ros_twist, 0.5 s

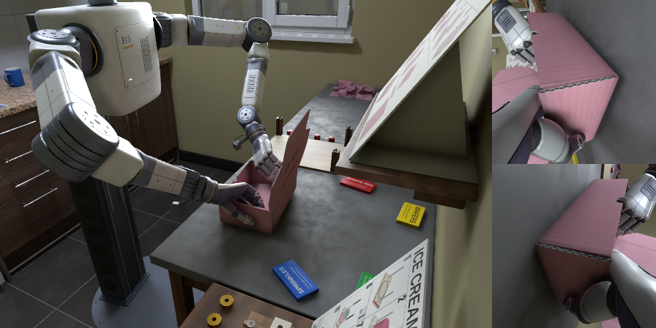R 496 -139 32, 77 -13 -63, 14 99 -4, 5, tips 14 37 124, 21 58 125, 4 57 125, -13 58 121, -27 58 109. L 524 83 45, 79 -2 -62, 7 100 6, 11, tips 16 -37 122, 21 -63 125, 4 -62 124, -12 -59 121, -28 -62 109. Base. Camera 713 -860 602, -27 84 -47, 95 30 -2

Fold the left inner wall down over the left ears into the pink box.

right_twist: {linear: {x: 0.000, y: 0.000, z: 0.000}, angular: {x: 0.00, y: 0.00, z: 0.00}}
right_gripper: {position: 0.000}
right_thumb: {thumb_x: 0.001, thumb_y: 0.000, thumb_z: -0.002}
right_index: {index_x: 0.000, index_y: 0.000, index_z: 0.000}
right_middle: {middle_x: 0.000, middle_y: 0.000, middle_z: 0.000}
right_ring: {ring_x: 0.000, ring_y: 0.000, ring_z: 0.000}
right_little: {little_x: 0.000, little_y: 0.000, little_z: 0.000}
left_twist: {linear: {x: 0.000, y: 0.000, z: 0.000}, angular: {x: 0.00, y: 0.00, z: -0.01}}
left_gripper: {position: 0.001}
left_thumb: {thumb_x: 0.001, thumb_y: -0.011, thumb_z: -0.006}
left_index: {index_x: 0.000, index_y: 0.002, index_z: 0.000}
left_middle: {middle_x: -0.001, middle_y: 0.006, middle_z: -0.001}
left_ring: {ring_x: 0.001, ring_y: 0.002, ring_z: 0.000}
left_little: {little_x: 0.000, little_y: 0.006, little_z: 0.000}
cmd_vel: {linear: {x: 0.000, y: 0.000}, angular: {z: 0.000}}
